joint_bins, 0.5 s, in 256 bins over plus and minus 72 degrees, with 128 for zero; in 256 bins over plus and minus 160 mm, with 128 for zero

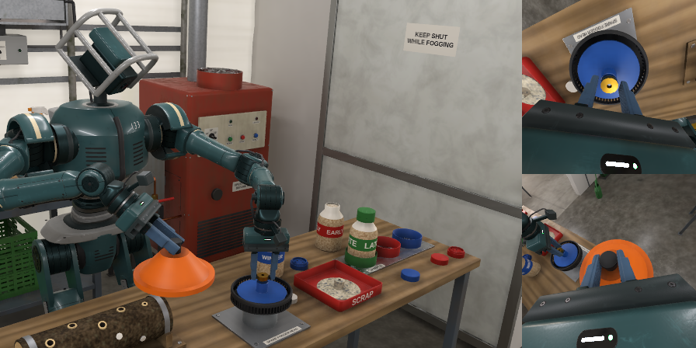R joints 81 44 -70 91 -100 51 4, 628 -126 309, 60 54 -60, 67 -74 1, 28. L joints 76 22 -70 60 -108 95 2, 592 164 139, 0 -1 -100, -55 -84 1, 38. Torso joints 437. Base. Camera 1513 -702 797, -71 64 -30, 66 75 6

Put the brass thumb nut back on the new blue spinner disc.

128 128 128 128 128 128 128 0 123 126 138 128 120 133 233 88 128 128 128 128
